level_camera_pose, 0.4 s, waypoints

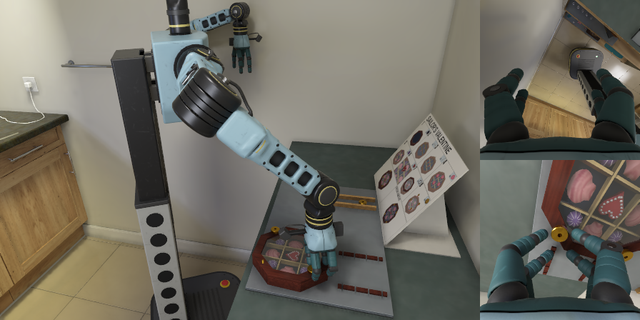R 167 598 615, 8 100 0, -4 0 100, 33, tips 18 -25 131, 19 24 131, -19 18 129, -19 -18 129. L -5 286 1474, 0 100 0, 25 0 -97, 106, tips 19 61 131, 19 -61 131, -19 -61 131, -19 61 131. Base. Camera 662, -2 44 90, 100 4 0
R542650404508600500496500600033t500500500i500500500m500500500r500500500 L499572618500600500525500403106t500500500i500500500m500500500r500500500 B500500500

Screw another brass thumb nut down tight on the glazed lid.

R540650407504600507413500549032m500506501r500495501
